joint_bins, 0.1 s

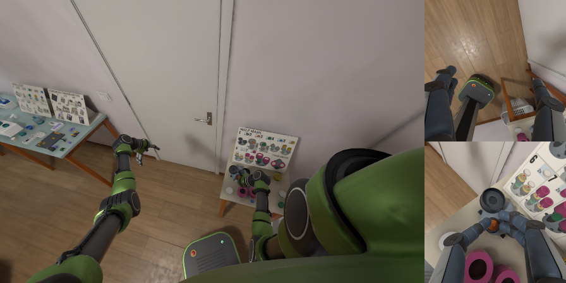R joints 32 -13 93 39 -81 16, 456 -329 917, 67 -9 -74, 25 -91 34, 12, tips 0 -15 145, 12 13 146, -12 14 147. L joints 6 35 55 38 -71 110, 717 222 1031, 5 0 -100, 55 -84 3, 126, tips 0 75 145, 12 -74 147, -12 -74 147. Torso joints 833. Base. Camera 106 -23 1833, 59 -19 -79, -30 -95 0

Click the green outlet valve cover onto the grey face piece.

137 126 129 131 127 130 80 128 121 128 128 134 128 128 135 128 128 128 128 128 128 128 255 128 128 128 128 128 128 128 128 128 128 128 128 128
